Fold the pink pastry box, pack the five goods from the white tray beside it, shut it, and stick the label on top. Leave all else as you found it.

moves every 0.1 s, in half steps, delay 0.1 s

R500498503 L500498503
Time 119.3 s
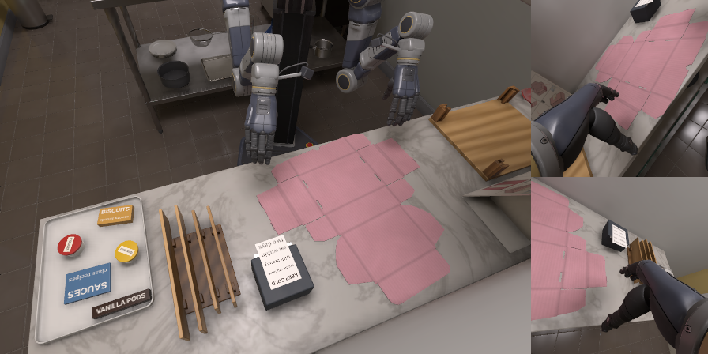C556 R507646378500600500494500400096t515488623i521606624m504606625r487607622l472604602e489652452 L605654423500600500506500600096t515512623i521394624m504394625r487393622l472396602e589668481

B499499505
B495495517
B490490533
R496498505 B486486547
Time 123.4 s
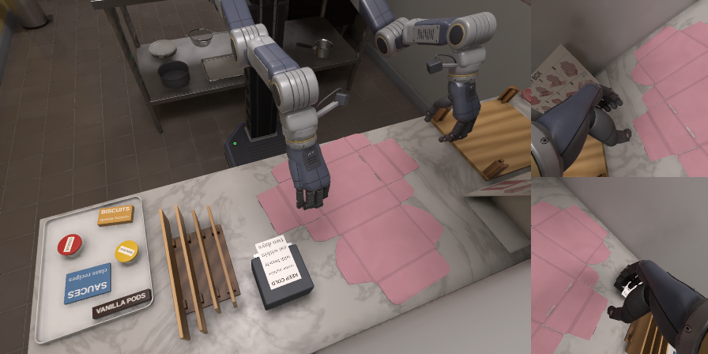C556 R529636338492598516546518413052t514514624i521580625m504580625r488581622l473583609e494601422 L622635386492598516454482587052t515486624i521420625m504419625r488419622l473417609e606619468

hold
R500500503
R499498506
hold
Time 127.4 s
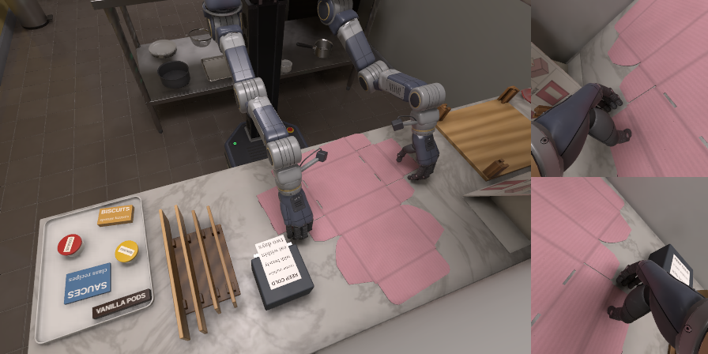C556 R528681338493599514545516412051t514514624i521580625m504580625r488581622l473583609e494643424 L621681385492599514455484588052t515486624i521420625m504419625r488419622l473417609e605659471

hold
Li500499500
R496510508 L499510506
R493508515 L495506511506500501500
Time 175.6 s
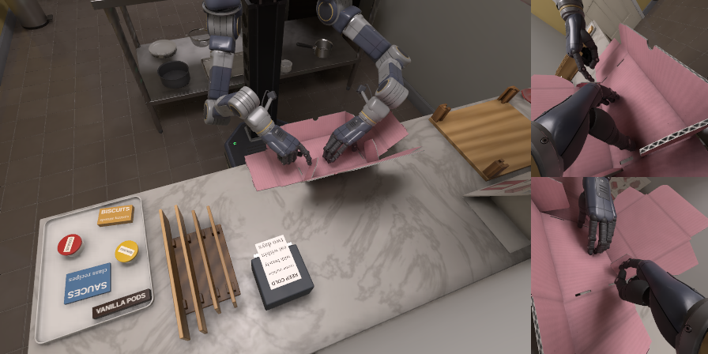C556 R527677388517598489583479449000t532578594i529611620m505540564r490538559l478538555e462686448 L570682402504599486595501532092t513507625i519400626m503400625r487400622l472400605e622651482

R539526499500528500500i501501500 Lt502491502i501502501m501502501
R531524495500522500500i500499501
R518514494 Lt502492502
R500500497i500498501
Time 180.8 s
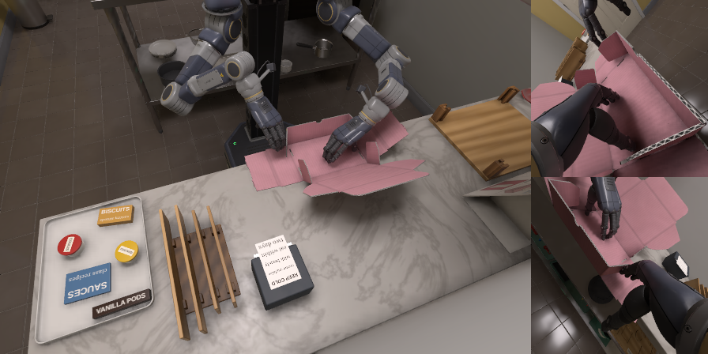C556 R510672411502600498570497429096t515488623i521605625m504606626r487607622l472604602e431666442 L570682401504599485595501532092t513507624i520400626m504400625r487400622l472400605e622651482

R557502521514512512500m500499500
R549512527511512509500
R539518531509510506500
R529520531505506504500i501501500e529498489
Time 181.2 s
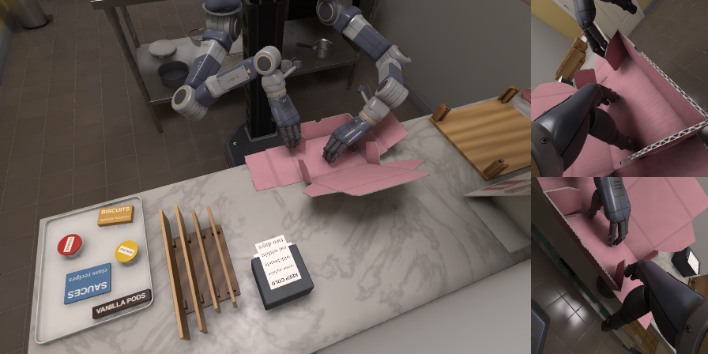C556 R523672415492599510562512422096t515488623i521606624m504607625r487607622l472604602e446659430 L570682401504599485595501532092t514507624i520400626m504400625r487400622l472400605e622651482

R519522530502502503500e515498494
R511518526e502494496
R504510517e499494498
R498498501e492488496
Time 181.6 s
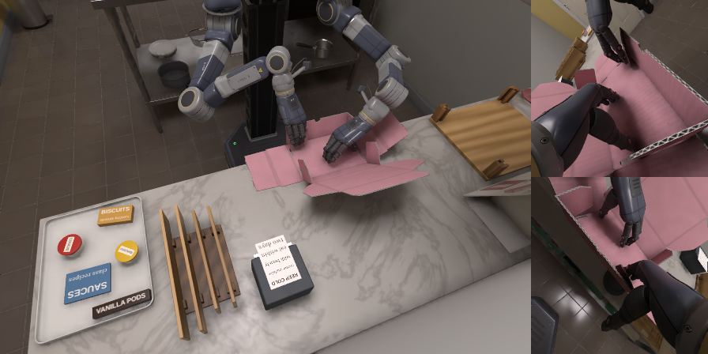C556 R529676422490599513558517420096t515488623i521606624m504606625r487607622l472604602e450658428 L570682401504599485595501532092t514507624i520400626m504400625r487400622l472400605e622651482

R488476487499496498500e481476494
R478458476499494498500e477472495
R473450470498494497500e474476499
R474448464498492497500e477476499
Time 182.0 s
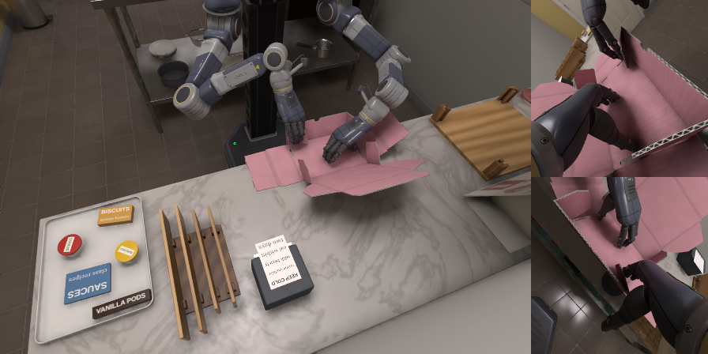C556 R526671420490599512560515422096t515488623i521606624m504606625r487607622l472604602e447654427 L570682401504599485595501532092t514507624i520400626m504400625r487400622l472400605e622651482

R476446453500488497500e480472497
R479450444504492492500i499500500
R490462438513504476500
R500476441521516460500
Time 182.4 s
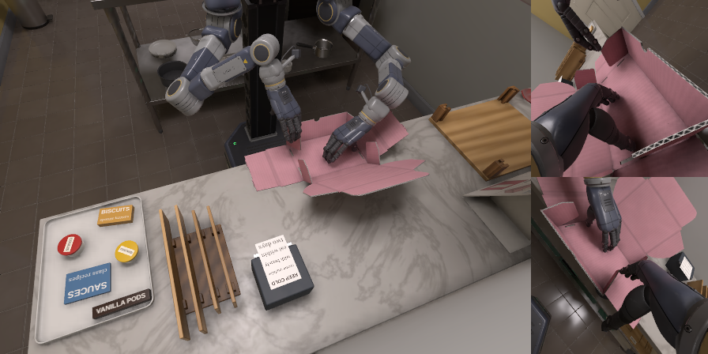C556 R521660411494599512566513426096t515488623i521605624m504606625r487607622l472604602e442649427 L570682401504599485595501532092t513507624i520400626m504400625r487400622l472400605e622651482

R506490447527524451500
R509496451527526449500i501500500
R512500455527526449500
R511500457527528449500
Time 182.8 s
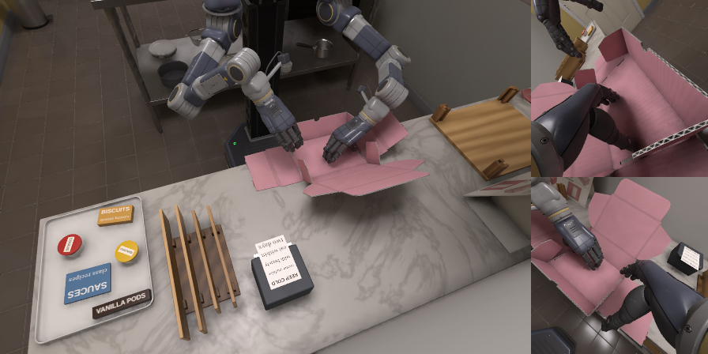C556 R523656399529592528557507418096t515488623i521605624m504606625r487607622l472604602e441659432 L570682401504599485595501532092t514507624i520400626m504400625r487400622l472400605e622651482

R511502457527528449500
R513502456526528450500
R514504458526526450500
R514504458527526449500
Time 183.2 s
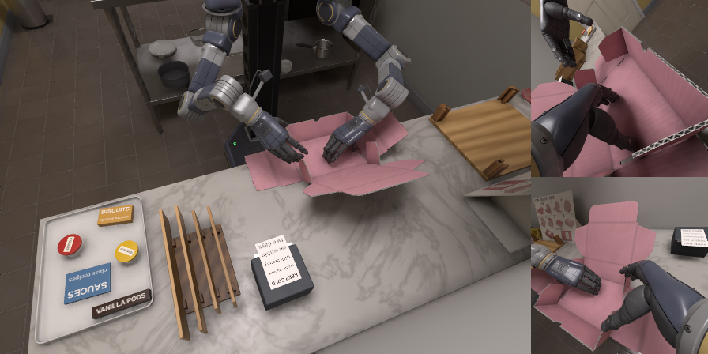C556 R527655390567566534541505409096t515488623i521605624m504606625r487607622l472604602e444673440 L570682401504599485595501532092t514507624i520400626m504400625r487400622l472400605e622651482

R515504460528528450500
R513504466525524455500
R508502480514514475500
hold
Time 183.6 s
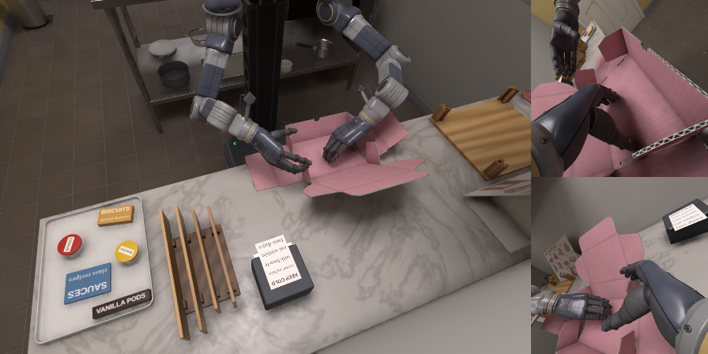C556 R531654383589534529527511404096t515488623i521605624m504606625r487607622l472604602e450684449 L570682401504599485595501532092t514507624i520400626m504400625r487400622l472400605e622651482

hold
R501502502
hold
Rt500497499m500492500r500496500l500495503
Rt501487495m500486501r500488502l499489506
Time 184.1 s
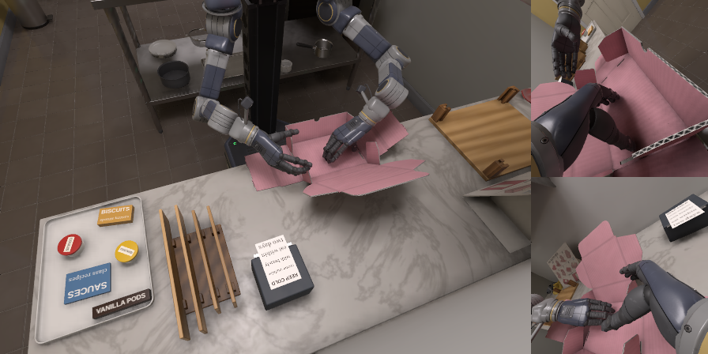C556 R532654381593527527524513404096t515488623i521605624m504606625r487607622l472604602e451684450 L570682401504599485595501532092t514507624i520400626m504400625r487400622l472400605e622651482

Rt502484493m500486501r498486503l496488506
Rt502486493m499489501r496486502l497488505
Rt501491495m500486499r497486501l498487504
Rm501487498r499486500l498487503
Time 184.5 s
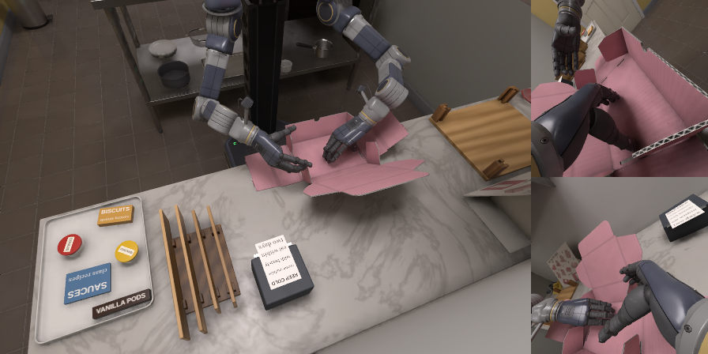C556 R532654381593527527524513404096t517475618i521605624m504592626r486595624l469593608e451684450 L570682401504599485595501532092t514507624i520400626m504400625r487400622l472400605e622651482

Rm501487498r501486499l499487502
Rm501487497r501486499l500487501
Rm500487496r502487498l502488500
Rm500488496r502487497l504489500
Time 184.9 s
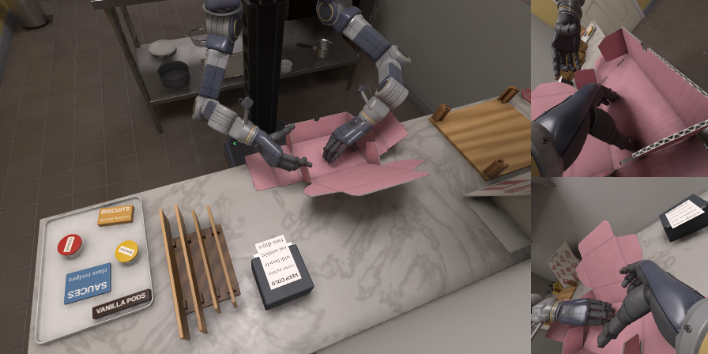C556 R532654381592527527525513404096t517470615i521605624m504574624r485575624l467575612e451684450 L570682401504599485595501532092t514507624i520400626m504400625r487400622l472400605e622651482

Rm500488495r502487496l505489499
Rm500489494r501488496l505489498
Rm500489494r501488495l504489498
Rm500493501r501491497l499499499
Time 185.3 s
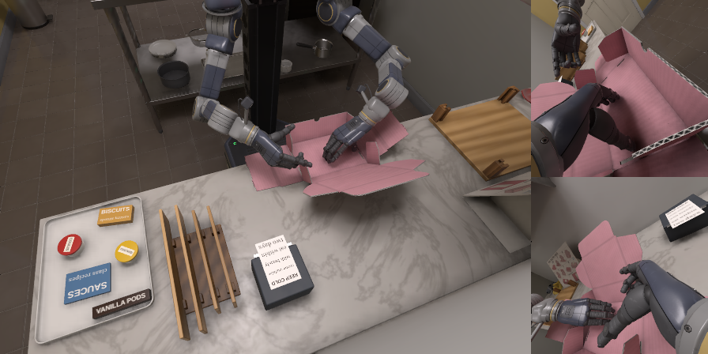C556 R532654381592527527525513404096t517470615i521605624m504558617r487558620l473560611e451684450 L570682401504599485595501532092t514507624i520400626m504400625r487400622l472400605e622651482

Rm501490493r502489494l503492497
Rm501490492r502489493l504490496
Rm500490492r502490493l505490496
Ri499500500m499492492r501490492l504491495
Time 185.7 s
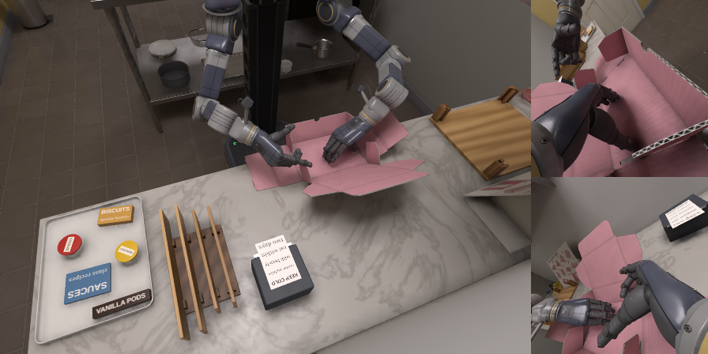C556 R532654381592527527525513404091t517470615i522606624m505546610r489544613l476550608e451684450 L570682401504599485595501532092t514507624i520400626m504400625r487400622l472400605e622651482

Rm500492491r501491492l504491494
Rm500492491r503491491l505491494
Rm501493491r501492491l505492493
Rm500494490r501493491l504493494
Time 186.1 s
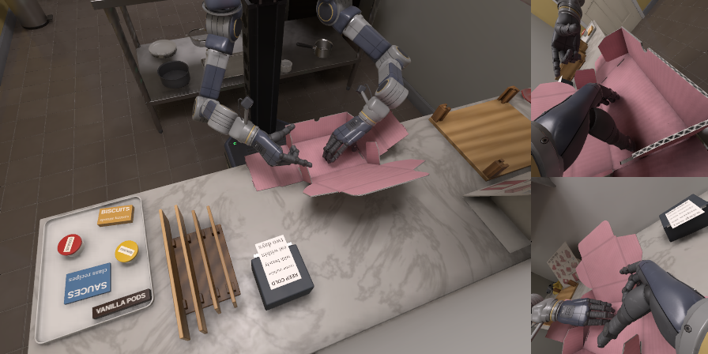C556 R532654381592527527525513404086t517470615i521606624m505535600r491532603l480538601e451684450 L570682401504599485595501532092t514507624i520400626m504400625r487400622l472400605e622651482

Rm500494490r500493490l503496495
Rm500496491r500495491l503497496
Rm500498493r500497493l503498496
Rm500500495r500498494l503499496
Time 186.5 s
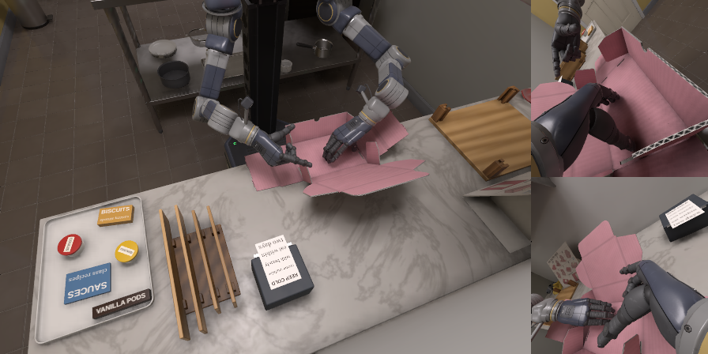C556 R532654381592527527525513404082t517470615i521606624m505528588r492524592l481530594e451684450 L570682401504599485595501532092t514507624i520400626m504400625r487400622l472400605e622651482

R502504499m500501495r500499495
R510520503m500501496r500500495l503500497
R516538506m500501496r500500496l503500497
R517544507m500501496r500500496l503500496
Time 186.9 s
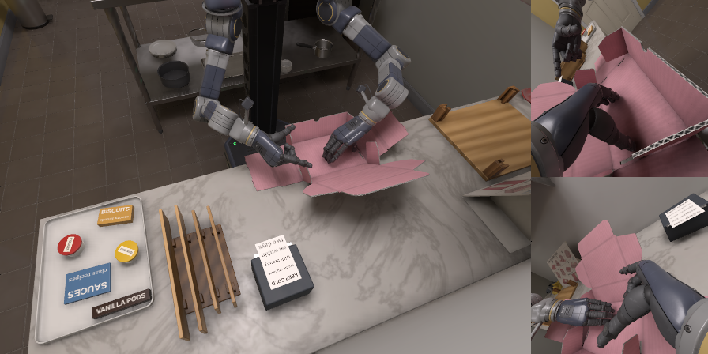C556 R532656381592527527525512404082t517470615i521606624m505528581r492523585l482528590e451685451 L570682401504599485595501532092t514507624i520400626m504400625r487400622l472400605e622651482

R513542505m500502496r500500496l503500496
R508534504m500502496r500501496l503499496
R502526506m500502497r500501496l503499496
R496512515m500502497r499501496l502500496
